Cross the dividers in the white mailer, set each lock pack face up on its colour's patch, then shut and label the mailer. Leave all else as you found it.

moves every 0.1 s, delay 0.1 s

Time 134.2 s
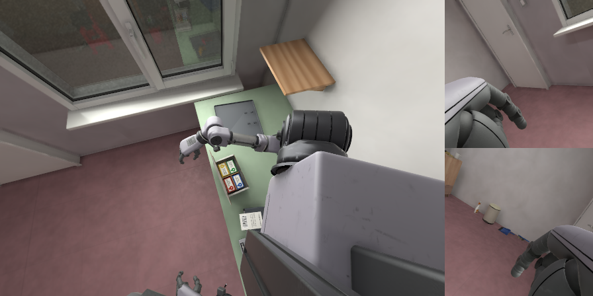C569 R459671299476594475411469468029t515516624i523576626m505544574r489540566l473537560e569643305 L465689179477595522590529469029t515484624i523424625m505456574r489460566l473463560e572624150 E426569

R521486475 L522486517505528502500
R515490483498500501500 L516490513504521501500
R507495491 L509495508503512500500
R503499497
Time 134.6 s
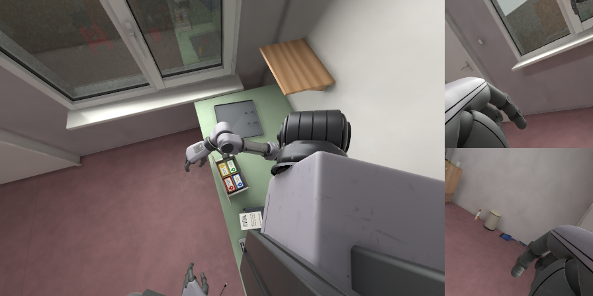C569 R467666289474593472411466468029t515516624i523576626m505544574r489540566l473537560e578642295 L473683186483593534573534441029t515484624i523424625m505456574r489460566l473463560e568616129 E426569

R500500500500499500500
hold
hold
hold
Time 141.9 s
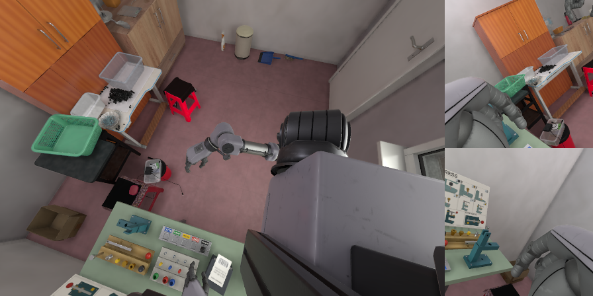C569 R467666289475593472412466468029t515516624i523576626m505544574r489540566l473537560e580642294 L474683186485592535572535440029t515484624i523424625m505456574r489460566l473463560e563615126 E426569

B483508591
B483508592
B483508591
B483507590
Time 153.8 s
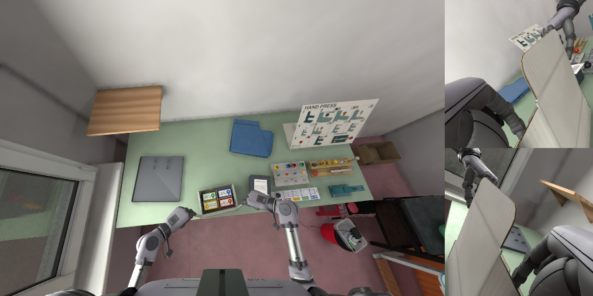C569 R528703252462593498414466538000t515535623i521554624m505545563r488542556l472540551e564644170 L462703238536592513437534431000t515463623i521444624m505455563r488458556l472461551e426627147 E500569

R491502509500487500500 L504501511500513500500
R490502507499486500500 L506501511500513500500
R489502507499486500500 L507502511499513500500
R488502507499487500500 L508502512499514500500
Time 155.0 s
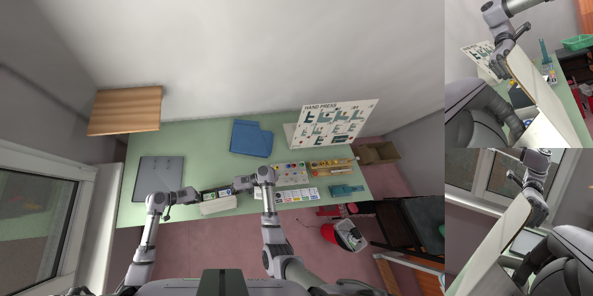C569 R516710265470588464405471509000t514539623i521551624m505545563r488543556l472540550e547651208 L467710255542588479417529453000t514460622i521447623m505455562r488457556l472460550e430647181 E500569

R498520513488504498500 L497519513489496497500
R498520511489504499500 L497519511489496496500
R499520509490504499500 L498518509489496496500
R499513505494503499500 L498512505
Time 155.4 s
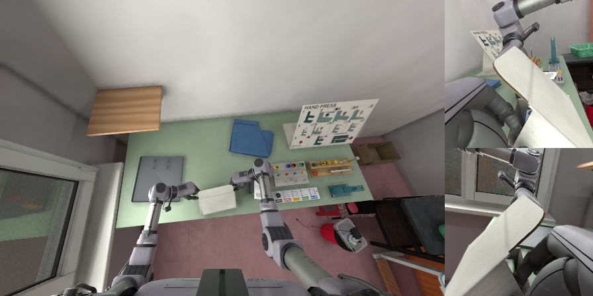C569 R515718270469581451405475519000t514539623i521551624m505545563r488543556l472540550e548649221 L466718260549581467421525444000t514460622i521447623m505455562r488457556l472460550e429649193 E500569

L500504501
R500502498500500500500
L500500499500500500500
hold
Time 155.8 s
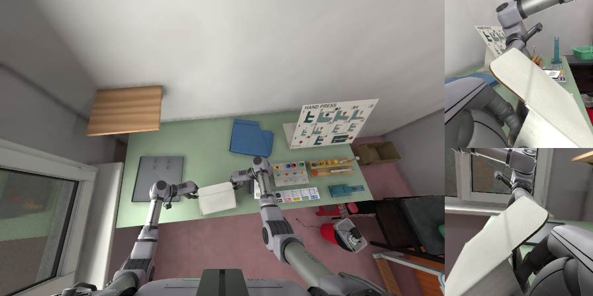C569 R515719270469580449405476520000t514539623i521551624m505545563r488543556l472540550e548649223 L466719260549581467421524443000t514460622i521447623m505455562r488457556l472460550e429649194 E500569

Lt502493498i499507498
Lt501498499i500502499
L500500501t500501500i500500499
L499500508503499502500i500499500
L496499517506498504500i500499500
L492498520508498505500t500500499
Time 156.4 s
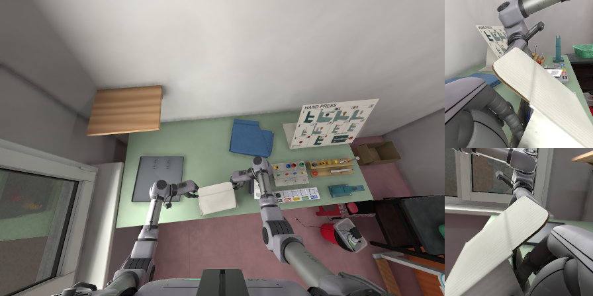C569 R515719270469580449405476520000t514539623i521551624m505545563r488543556l472540550e548649223 L466719263548582469422524443000t514462623i521446624m505455562r488457556l472460550e429649195 E500569

L487497518511497504500
L475497506516496502500t500503501i500498501m500501504r500501503l500501503
L465493493519495500500t500504502i500496502m500501506r500501505l500501504
L472476488517499500500t500504502i500496502m500500506r500501505l500501504
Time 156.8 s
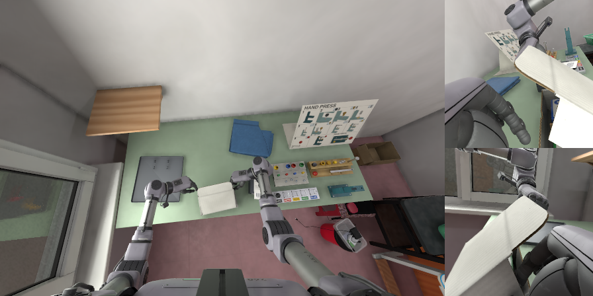C569 R515719270469580449405476520000t514539623i521551624m505545563r488543556l472540550e548649223 L456717268545589491424534445000t514464623i521443625m505456566r488458559l472460553e420647190 E500569

Rt503510496 L486458489513503500500t500503501i500497501m500500506r500501505l500501505
L500447492510507501500t501502500i500498500m500500505r500501504
L508447491508508501500t501501500m500501505r500502504l500501504
L525458492512508501500i500499500l500501502
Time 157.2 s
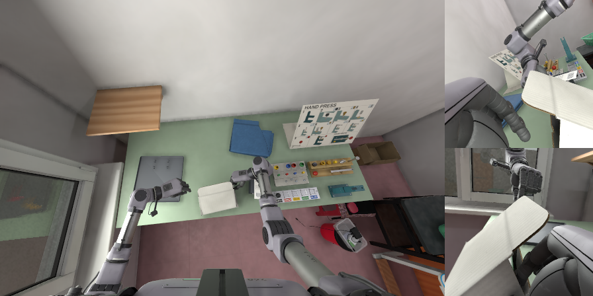C569 R515719270469580449405476520000t514539622i521551624m505545563r488543556l472540550e549649223 L453697265544590503419541457004t515467624i522440625m505456573r489459564l473462558e408640179 E500569

L542473492516507501500
L555487493519505499500r500500501
L555495495519504498500
L546499496516502498500
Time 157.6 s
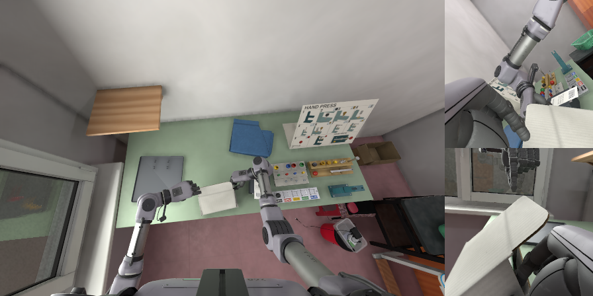C569 R515719270469580449405476520000t514539622i521551624m505545563r488543556l472540550e548649223 L471690263544587520417548474004t515467624i522440625m505457574r489460566l473462559e422642172 E500569

L534500497511502499500
L518500498506501499500
hold
hold
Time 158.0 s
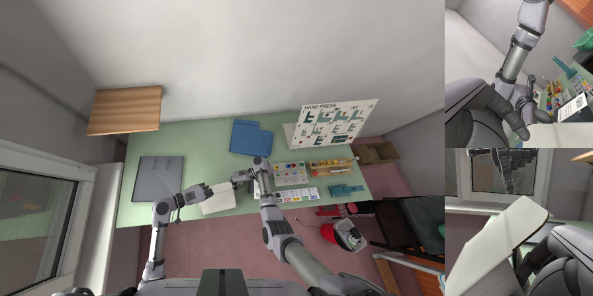C569 R515719270469580449405476520000t515539622i521551624m505545563r488543556l472540550e548649223 L483689263546583532417553483004t515467624i522440625m505457574r489460566l473462559e443643168 E500569

hold
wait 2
Li500499500
Lt514495500i501486502m500500506r500500501
Lt538479492i504457498m500489531r500501516l500501507
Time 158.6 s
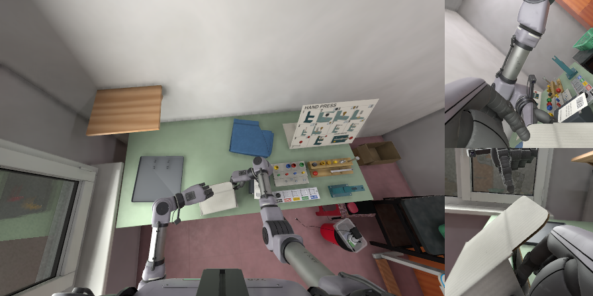C569 R515719270469580449405476520000t515539622i521551624m505545563r488543556l472540550e548649223 L483689263547583531417553483004t515467624i522440625m505457574r489460566l473462559e443643168 E500569

Lt548461477i507433483m500446550r499474547l499493528
Lt535449462i507438474m500403528r494423547l492457544
Lt503447458i504464478m500403494r492402517l484421523
Lt487464471i502485488r493425487l484424496
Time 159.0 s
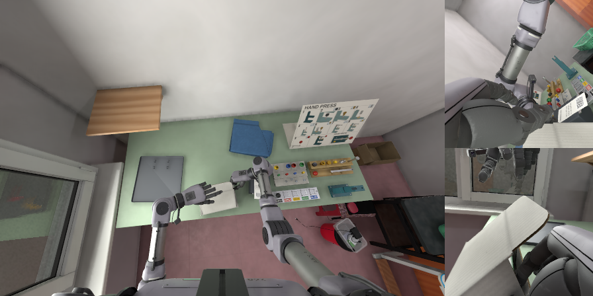C569 R515719270469580449405476520000t515539622i521551624m505545563r488543556l472540550e548649223 L483689263547583531417553482026t567432603i528375613m505406626r487435615l472454590e443643168 E500569

Lt491486489i501494494m500487491r497468482l492463487
Lt496500501i499507507m500507506r499490491l498493494
Lt498514510i496538525m500546521r502517510l502507505
Lt489527512i493568525m500588501r507570514l508536513
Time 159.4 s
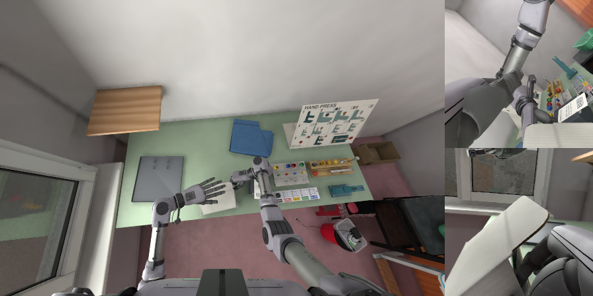C569 R515719270469580449405476520000t515539622i521551624m505545563r488543556l472540550e548649223 L483689263547583531417553483026t558399577i530362604m505354609r480360602l457384592e443643168 E500569

Lt478540508i492576512m500589468r508596481l515570494
Lt469543497i495552501m500557453r506575454l513567467
Lt474532494i498525496r502531453l507539460
Lt485518496i499508498m500504489
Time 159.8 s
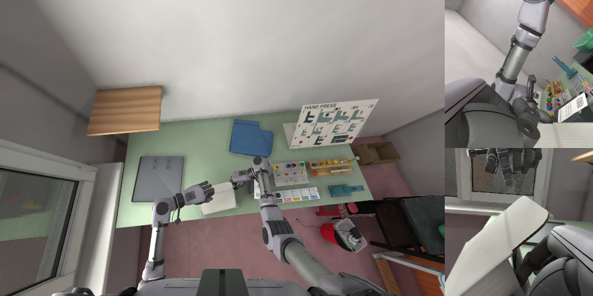C569 R515719270469580449405476520000t515539622i521551624m505545563r488543556l472540550e548649223 L483689263547583531417553482000t537437587i521442627m505453590r489456590l472453588e443643168 E500569

Lt495503496i500503499m500501494r500500492
L501501501t498502498i500504499m500500495l500500494
L507507508
L512513515
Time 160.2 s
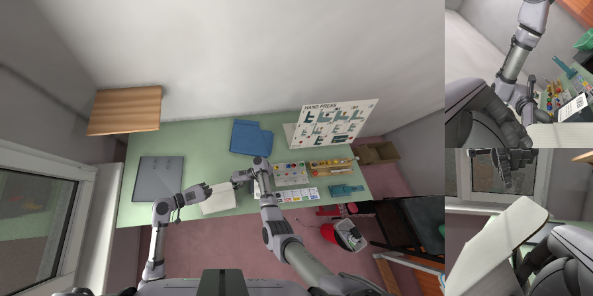C569 R515719270469580449405476520000t515539622i521551624m505545563r488543556l472540550e548649223 L483689263547583531417553482000t523454582i521450625m505457576r489460567l473462563e443643168 E500569

L510515516t499501499
L504513513
L500508507
hold
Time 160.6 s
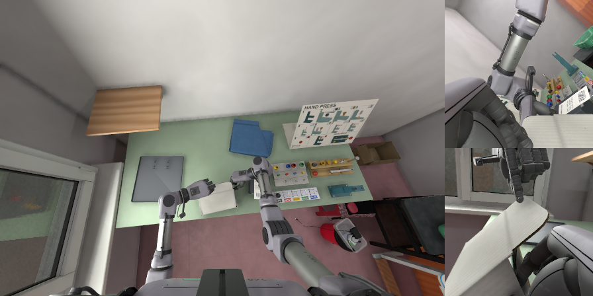C569 R515719270469580449405476520000t515539622i521551624m505545563r488543556l472540550e548649223 L486695269547583531417553483000t521456580i520453625m505457574r489460566l473462559e448646175 E500569

L500500500
hold
Rt503507498i499492497
Rt501502499i500497499
Rt500499500i500501500
hold
Rt500499500i500501500
Rt500499500
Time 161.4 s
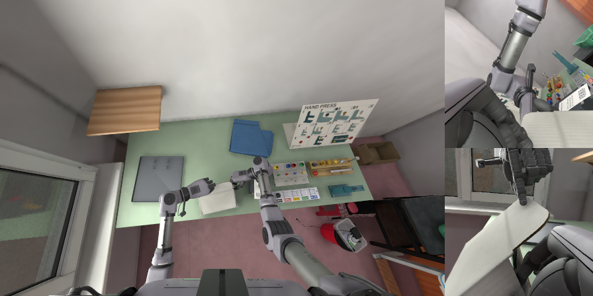C569 R515719270469580449405476520000t514538622i521553624m505545563r488543556l472540550e548649223 L487695270547583531417553482000t521456580i520453625m505457574r489460566l473462559e448646176 E500569

R499500501t500499500i500501500
R498499508503501499500
R496498517506502499500t501499500
R496498521509502499500
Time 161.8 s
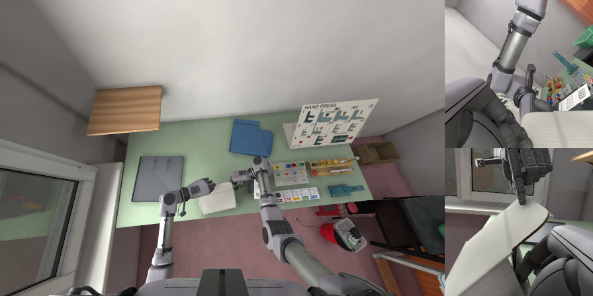C569 R514719272469582452405476521000t514535623i521554624m505545563r488543556l472540550e548648224 L487695270547583531417553482000t521456580i520453625m505457574r489460566l473462559e448646176 E500569

R501498522510502500500
R515497516513504504500i500503500m500499502r500499502l500499502
R530496508517505507500t500499501i500505501m500499506r500499505l501498505 L500501501
R535498489516505508500t500498501r500499505l501498506 L500507504499501500500
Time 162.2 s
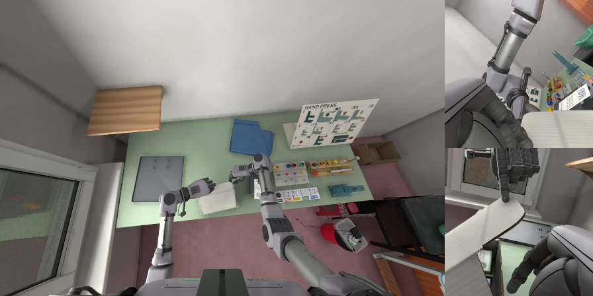C569 R516718280466587465406472520000t515535622i521555624m505545563r488543556l472540551e550648224 L486695270547583531417553483000t521456580i520453625m505457574r489460566l473462559e448646176 E500569

R529499473514505507500t500498502i500503501m500500506r500499505l500498505 L498513509498501500500
R520500459510504505500i500502500m500500506r500499505l500499504 L497516512497501500500
R513502449508503503500r500499504 L498517512497502500500
R504505446509503503500t500499500i500501500m500500503r500499503l500500502 L498517511498502499500
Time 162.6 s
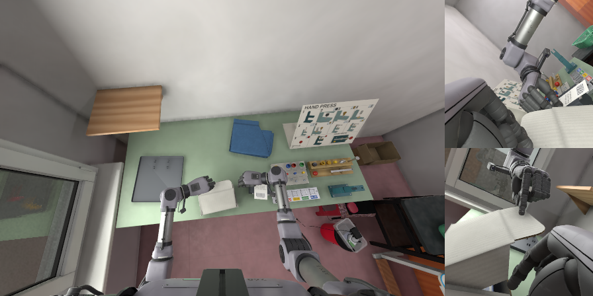C569 R528717269456589487411459519003t515533624i522560625m505544572r489541564l473537558e565650199 L486700273547584528417553482000t521456580i520452625m505457574r489460566l473462559e445649184 E500569

R496509444512505505500 L497518511498501499500
R485513448515507506500 L497519509497501500500
R477516452518508507500 L498519509497502500500
R471518458518508507500 L498519508498502500500
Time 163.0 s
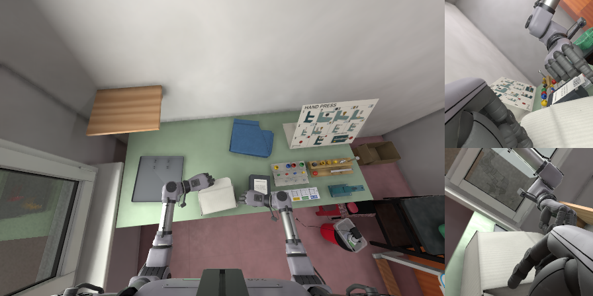C569 R526721250451587504415451518005t515532624i522560625m505544574r489540566l473537559e566647180 L485707277549584524417553482000t521456580i520452625m505457574r489460566l473462559e443650190 E500569

R468518463517508507500 L499519507498501500500
R466516475512507505500 L499520506497501500500i500501499
R466513488507504503500 L499520505497502500500
R467509498 L499520504498502500500i500502499
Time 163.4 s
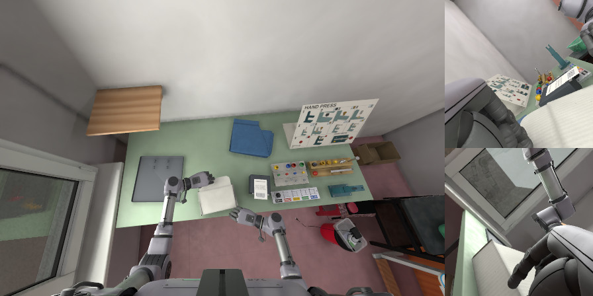C569 R511728235445578531422439515005t515532624i522560625m505544574r489540566l473537559e556644169 L484716280550584519417553482000t521456580i520452625m505457574r489460566l473462559e442651200 E500569

R469507503501500501500 L499520503497502500500
R477505506 L499520503495503499500
R484503509500500500500 L499518503495503499500i500503499
R493501507 L500511502497502500500i500504499
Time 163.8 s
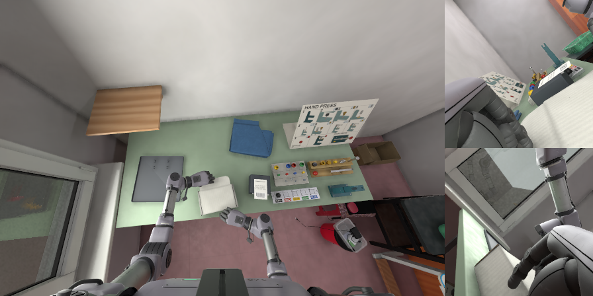C569 R500731237445577533423438514005t515532624i522560625m505544574r489540566l473537559e549645172 L484723282552585514417553483000t521456580i520452625m505457574r489460566l473462559e442651207 E500569

hold
hold
L500501500i500502499
hold
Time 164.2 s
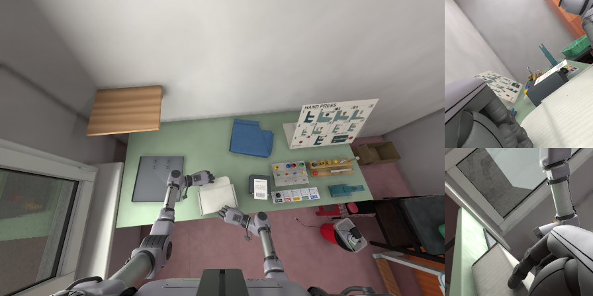C569 R498731238445577533423438514005t515532624i522560625m505544574r489540566l473537559e548645173 L484726282552585511417553483000t521456580i520454624m505457574r489460566l473462559e441651211 E500569

L500501500500500500500
L500501500499501500500i500501500
L500505499497502499500
L500508498495503499500
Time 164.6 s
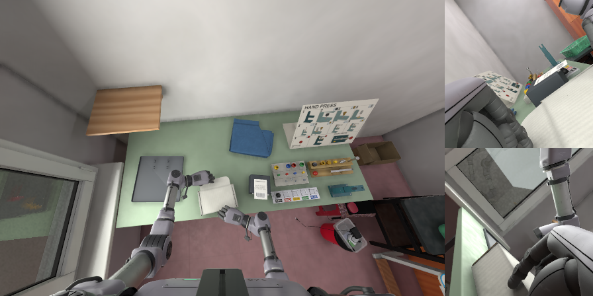C569 R498731238445577533423438514005t515532624i522560625m505544574r489540566l473537559e548645173 L484726282552585510417553483000t521456580i520453624m505457574r489460566l473462559e441651212 E500569

L501510497493504499500i500502499
L502511496493505499500
L503511494493505499500
Ri500501501 L502510493493504499500i500504499
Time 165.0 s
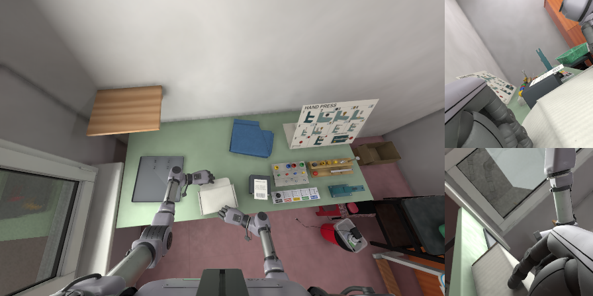C569 R498731238445577533423438514005t515532624i522560625m505544574r489540566l473537559e548645173 L484729282554584500417553483000t521456580i520452625m505457574r489460566l473462559e441649220 E500569

L502507495495503500500
L500502499i500504499
Ri500501500 L499497504501499501500i500503499
L498493509504497501500
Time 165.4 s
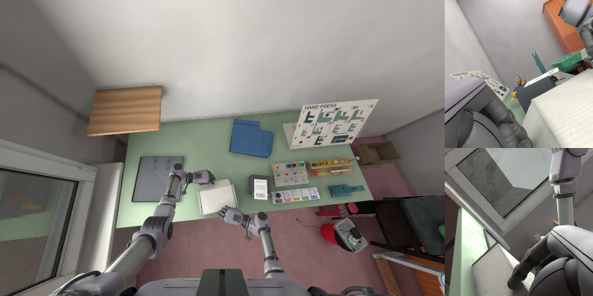C569 R498731238445577533423438514005t515532624i522560626m505544574r489540566l473537559e548645173 L484730281555583492417553483000t521456580i520453625m505457574r489460566l473462559e441648227 E500569

Ri500501500 L497489513507496501500
L497485516507496502500
L497483514507496502500i500499500
Ri500499500 L498484510506496501500
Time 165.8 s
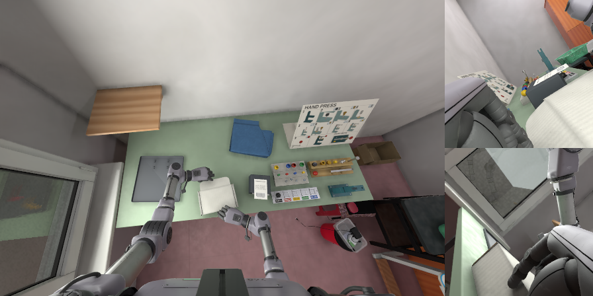C569 R498731238445577533423438514005t515532624i522561626m505544574r489540566l473537559e548645173 L483725287553585502417553483000t521456580i520455624m505457574r489460566l473462559e441649221 E500569

L499490504
L500496502
hold
hold
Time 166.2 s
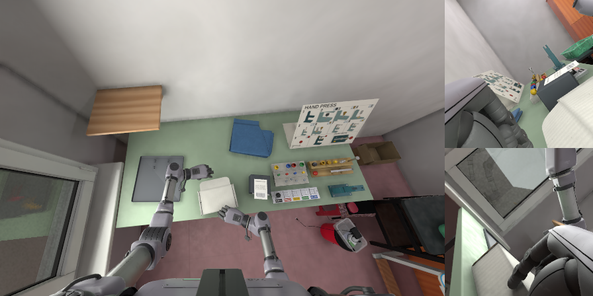C569 R498731238445577533423438514005t515532624i522560626m505544574r489540566l473537559e548645173 L482722289552585507417553483000t521456580i520455624m505457574r489460566l473462559e440650218 E500569

L500509501498501499500
L500519502496503499500
L499523504494504499500
L500521503494504499500
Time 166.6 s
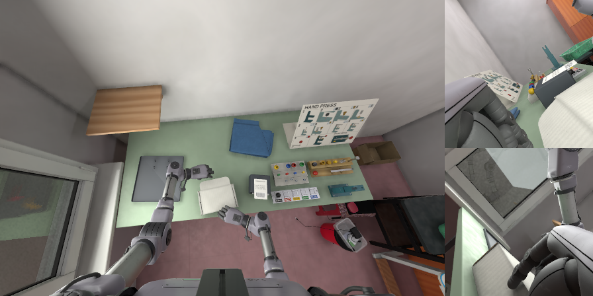C569 R498731238445577533423438514005t515532624i522560626m505544574r489540566l473537559e548645173 L483727290554584503417553483000t521456580i520455624m505457574r489460566l473462559e440647229 E500569

L501514498496503499500
L501508492
Ri500501500 L502503488500500501500
L502498487502499501500
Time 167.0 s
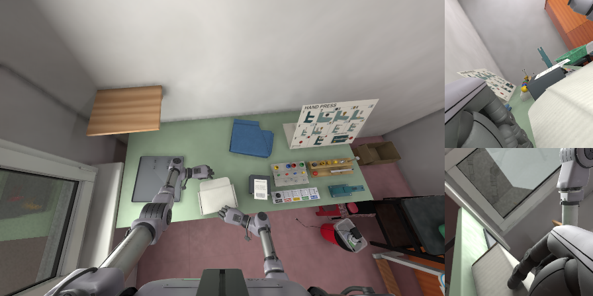C569 R498731238445577533423438514005t515532624i522560626m505544574r489540566l473537559e548645173 L483732289555584497417554483000t521456580i520455624m505457574r489460566l473462559e440644238 E500569

L503494488502498501500
L503493487501498500500
L503495490501499500500
Li500495502
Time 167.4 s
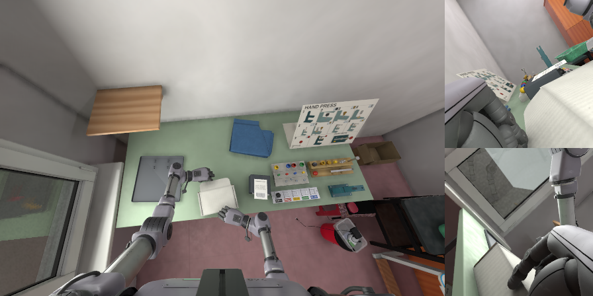C569 R498731237444577532423438514004t515532624i522559625m505544574r489540566l473537559e548645173 L483729285554584501417553483000t521457580i520456623m505457574r489460566l473462559e441649223 E500569

Li501494502
Ri500503500 Li500496501
Ri500503501 Li500496502
Ri500504501 L501501495
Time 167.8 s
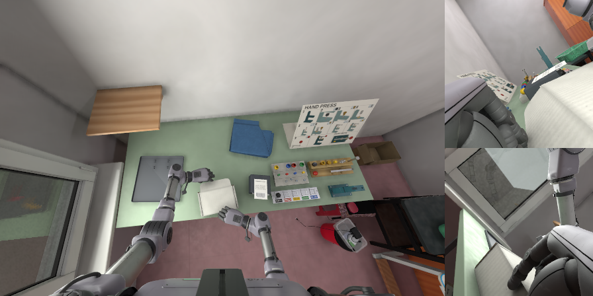C569 R498731237444577532423438514004t515532624i522559625m505544574r489540566l473537559e548645173 L484729285554584501417553483000t521456580i520455624m505457574r489460566l473462559e441649223 E500569

L502498491498501499500i500495502
R499500505 L503494486497502499500i500497501
L504493484496502499500
Ri500505502 L504493483496502499500i500498501
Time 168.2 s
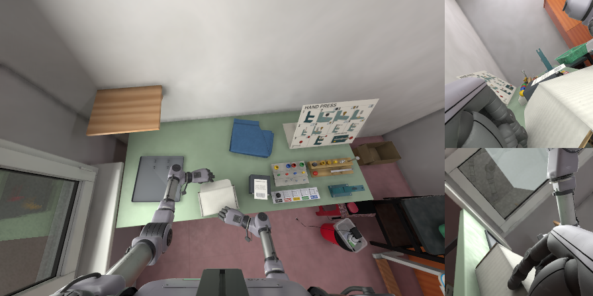C569 R498731237444577532422438514004t515532624i522559625m505544574r489540566l473537559e548645173 L484727283554584500417553483000t521456580i520453624m505457574r489460566l473462559e441649221 E500569

L504492484496502499500
Ri500505502 L504493486496502499500i500498501
L502496490i500496501
L501499495499501500500
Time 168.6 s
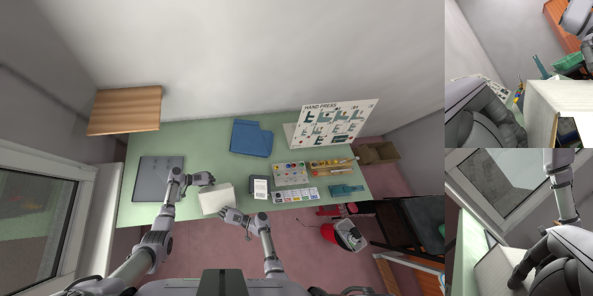C569 R498731238445577532422438514004t515532624i522560626m505544574r489540566l473537559e548645173 L485724277555583494417553482000t521456580i520454624m505457574r489460566l473462559e442650215 E500569

R499500502i500505501
Li500495502
L500500498499500500500
Ri500504500 L501500492497502499500
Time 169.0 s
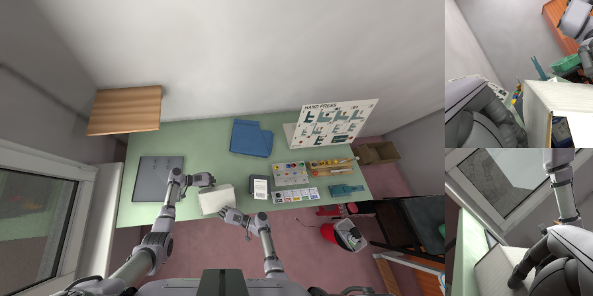C569 R498731238445577532422438514005t515532624i522561626m505544574r489540566l473537559e548645173 L486724276555583493417553483000t521456580i520453624m505457574r489460566l473462559e442650214 E500569

L503501486494504499500
L504501483493504499500i500497501
L504500484493504498500
L502500492497502499500i500499500
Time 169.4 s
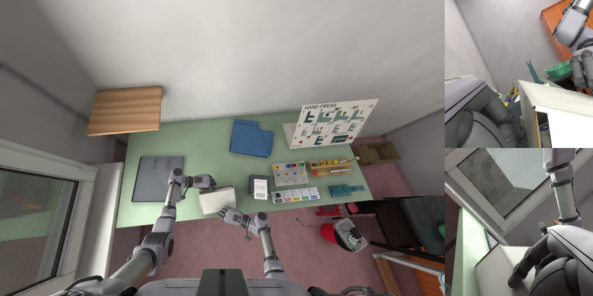C569 R498731238445577532422438514005t515532624i522561625m505544574r489540566l473537559e548645173 L487724270556581482417553483000t521456580i521451625m505457574r489460566l473462559e443650214 E500569

L500498504501499500500
L497496514505496501500
Ri500503501 L495495521508495502500i500495502
L494492525508495502500
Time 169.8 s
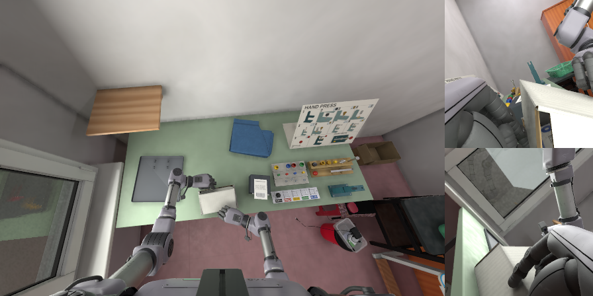C569 R498731238445577532422438514006t515532624i522562625m505544574r489540566l473537559e548645173 L486723274555582487417553482000t521456580i521451625m505457574r489460566l473462559e443650214 E500569

L494489526507496501500
Ri500499500 L495484521505497501500i500501500
Ri500498500 L496482516i500505499
Ri500497499 L498488508
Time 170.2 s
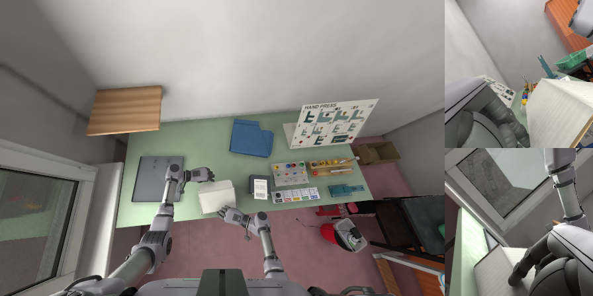C569 R498731238445577533423438514006t515532624i522564626m505544574r489540566l473537559e548645173 L484717284554584497417553483000t521456580i521449626m505457574r489460566l473462559e441650215 E500569

Li500503499
hold
hold
L501490496502499500500
L502482491504497501500
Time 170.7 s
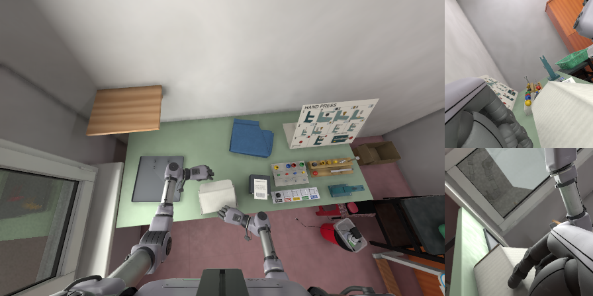C569 R498731238445577533423438514005t515532624i522561625m505544574r489540566l473537559e548645173 L483715285554584497417553483000t521456580i520453625m505457574r489460566l473462559e441650215 E500569

L503482484504497501500
L504488481503498500500
L504496483
L503504487499500500500
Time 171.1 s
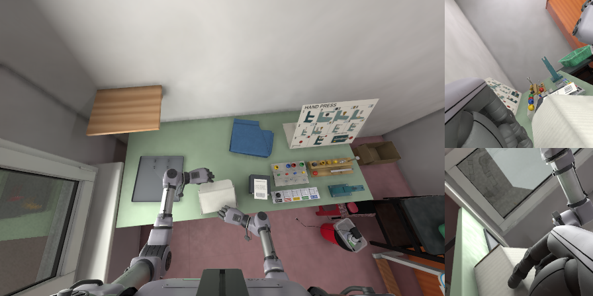C569 R498731238445577533423438514005t515532624i522561625m505544574r489540566l473537559e548645173 L485709279553585504417553483000t521456580i520453625m505457574r489460566l473462559e442651202 E500569

L502508492497502499500
L501510497495504499500
L500510500494504499500
L501511499493504499500
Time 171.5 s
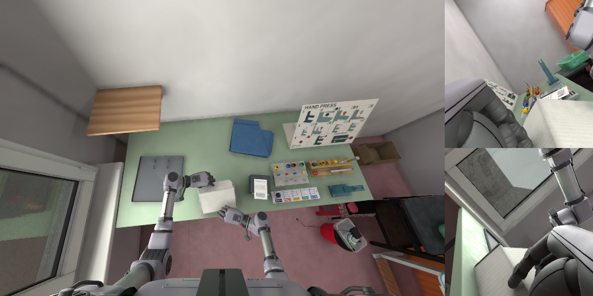C569 R498731238445577533423438514005t515532624i522561625m505544574r489540566l473537559e548645173 L485712275554584498417553483000t521456580i520452625m505457574r489460566l473462559e442651204 E500569

R500500500499499500500 L501511498493504498500
R500500500497497500500 L501511498494504499500
R501500502494495501500 L501511497494504499500i500501500
R501500502492494502500 L501510496494504499500i500502499
